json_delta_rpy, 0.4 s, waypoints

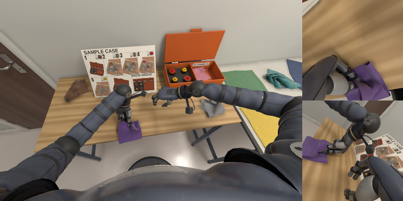R 435 -101 964, 9 24 -96, 33 91 26, 28, tips 15 25 124, 24 69 125, 6 69 125, -10 40 66, -22 39 59. L 373 83 883, -76 -2 -65, -61 -29 73, 0, tips 13 -42 125, 25 -50 125, 6 -53 127, -10 -43 56, -22 -42 51. Base. Head -8 58. Camera 118 -10 1526, 52 -7 -85, -14 -99 0

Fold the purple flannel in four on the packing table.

{"right": {"position": {"x": 0.5, "y": -0.1, "z": -0.2}, "grip": 0.31, "thumb": {"thumb_x": 0.1, "thumb_y": -0.2, "thumb_z": 0.1}, "index": {"index_x": -0.1, "index_y": -0.2, "index_z": 0.0}, "middle": {"middle_x": 0.6, "middle_y": -0.5, "middle_z": 0.2}, "ring": {"ring_x": -0.1, "ring_y": 0.1, "ring_z": -0.9}, "little": {"little_x": 1.0, "little_y": 0.0, "little_z": -0.8}}, "left": {"position": {"x": -1.1, "y": -1.4, "z": 2.6}, "rotation": {"roll": -0.1, "pitch": 0.0, "yaw": 0.0}, "thumb": {"thumb_x": 2.5, "thumb_y": 5.1, "thumb_z": -2.5}, "index": {"index_x": -0.3, "index_y": -10.0, "index_z": 0.0}, "middle": {"middle_x": 0.2, "middle_y": -8.1, "middle_z": -3.0}, "ring": {"ring_x": 0.0, "ring_y": 2.1, "ring_z": 6.6}, "little": {"little_x": 0.5, "little_y": 1.6, "little_z": 5.6}}, "base": {"forward": 0.3, "left": 0.1, "turn_left": 0.0}}
